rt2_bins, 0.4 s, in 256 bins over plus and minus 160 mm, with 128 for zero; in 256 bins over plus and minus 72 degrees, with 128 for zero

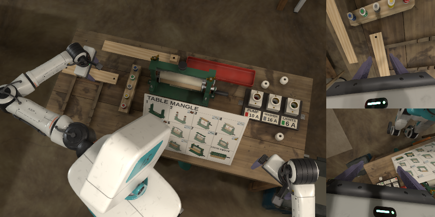R 393 -310 1150, 0 0 -100, 0 100 0, 128. L 294 551 872, 13 7 -99, -89 -43 -15, 67. Base. Camera 94 -146 2214, 21 24 -95, 70 -71 -3

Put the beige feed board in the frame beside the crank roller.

0 128 128 128 128 128 128 0 128 138 108 127 127 134 122 128 128 128
